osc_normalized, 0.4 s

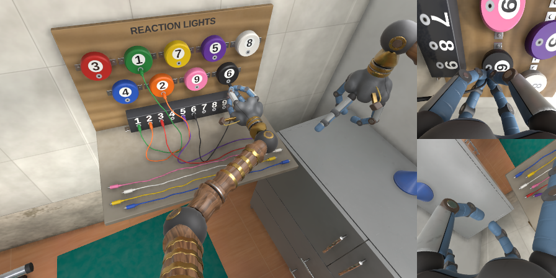R 574 -483 235, 0 0 -100, 99 17 0, 19, tips 0 -20 163, 146 0 158, 0 20 163, -146 0 158. L 899 -214 152, 100 0 0, 0 71 71, 2, tips 0 11 179, 10 0 179, 0 -10 179, -12 0 179. Base. Camera 169 184 821, 60 -24 -77, -33 -94 4

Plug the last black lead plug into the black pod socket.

[0.000, 0.000, 0.000, 0.000, 0.000, 0.000, 0.80, 0.000, 0.000, 0.000, 0.000, 0.000, 0.000, 0.000, 0.000, 0.000, 0.000, 0.000, 0.000, 0.031, -0.001, 0.007, 0.001, 0.001, -0.014, 1.00, 0.000, 0.000, 0.000, 0.000, 0.000, 0.000, 0.000, 0.000, 0.000, 0.000, 0.000, 0.000, 0.000, 0.000, 0.000]
